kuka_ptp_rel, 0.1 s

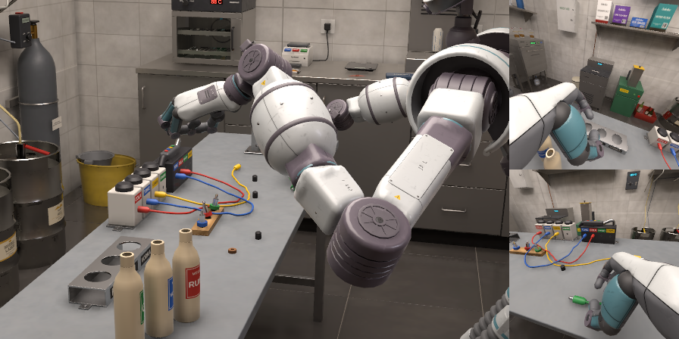R joints 86 71 -82 81 133 -39 -23, 724 -455 845, -12 53 -84, 97 24 1, 14, tips 24 34 133, 26 82 135, 9 54 93. L joints 26 69 22 136 54 -83 95, 602 416 1180, 47 -43 -77, -67 -74 1, 14, tips 24 -34 133, 26 -82 135, 9 -55 92. Torso joints 463. Base. Camera -270 1814 1586, 43 -86 -28, -89 -46 1

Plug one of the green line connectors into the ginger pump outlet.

R: PTP_REL {A1 -0.44, A2 -0.17, A3 -0.11, A4 0.83, A5 -0.56, A6 1.05, A7 0.60}
R: GRIP(20.2)
R: SET_thumb({thumb_x 0.0, thumb_y -1.5, thumb_z 0.0})
R: SET_index({index_x -0.5, index_y 1.0, index_z 0.0})
L: GRIP(13.5)
